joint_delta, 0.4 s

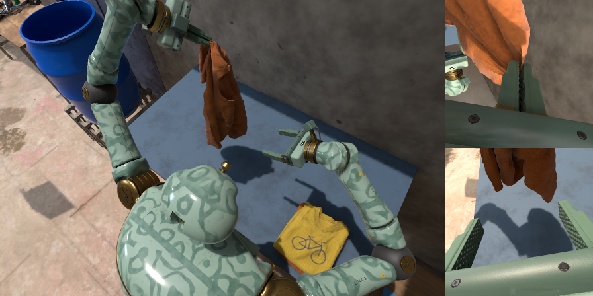R joints 89 39 -60 110 -84 64 -42, 465 4 331, -1 89 -45, 100 1 0, 89. L joints 150 52 -79 83 151 -111 -8, 473 255 610, 61 -46 -64, 77 17 61, 3. Torso joints 268. Base. Camera 48 -166 1020, 37 37 -85, 61 -79 -8

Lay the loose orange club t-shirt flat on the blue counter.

R433424497513455363574475 L500500500500500500500502 B500500500
